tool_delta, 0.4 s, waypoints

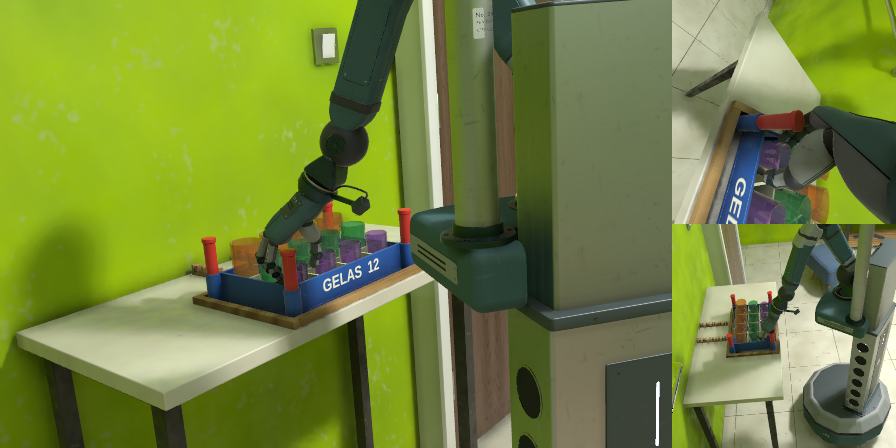R -96 333 1173, 3 89 46, -96 16 -23, 46, tips 15 16 125, 21 77 125, 4 77 125. Base. Camera 411, -2 22 98, 100 8 0

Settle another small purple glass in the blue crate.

R500500500500500500489t500507500i500495500m500494500 B500500500
